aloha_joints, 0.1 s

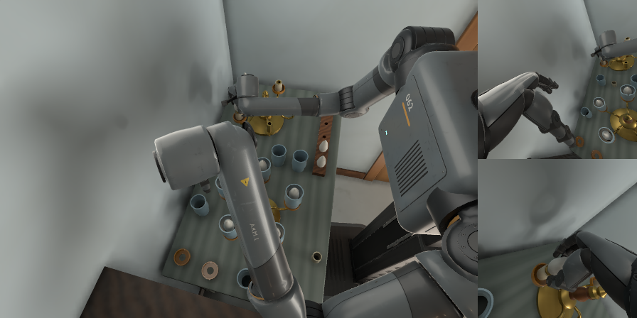R joints 6 20 -4 91 -14 -83 70, 536 -434 174, -1 -1 -100, 44 -90 0, 41, tips 16 18 124, 26 76 125, 6 75 124, -13 42 59. L joints 53 35 -22 114 65 -96 12, 560 48 524, 0 -1 -100, -62 78 -1, 96, tips 17 13 122, 29 -106 123, 6 -107 125, -13 -40 67. Torso joints 850. Base. Camera 394 319 1018, 12 -51 -86, -99 -9 -8
[0.933, 0.616, -0.390, 1.982, 1.135, -1.670, 0.204, 1.00, 0.017, 0.013, 0.122, 0.029, -0.106, 0.123, 0.006, -0.107, 0.125, -0.013, -0.040, 0.067, 0.110, 0.353, -0.065, 1.593, -0.253, -1.455, 1.218, 0.43, 0.016, 0.018, 0.124, 0.026, 0.076, 0.125, 0.006, 0.075, 0.124, -0.013, 0.042, 0.059, 0.850, 0.000, 0.000, 0.000]

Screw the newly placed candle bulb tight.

[0.936, 0.615, -0.391, 1.978, 1.135, -1.670, 0.204, 1.00, 0.017, 0.013, 0.122, 0.029, -0.106, 0.123, 0.006, -0.107, 0.125, -0.013, -0.040, 0.067, -0.005, 0.498, -0.075, 1.713, 0.021, -1.211, 0.850, 0.45, 0.016, 0.017, 0.124, 0.027, 0.077, 0.125, 0.006, 0.077, 0.124, -0.013, 0.041, 0.064, 0.849, 0.000, 0.000, 0.000]
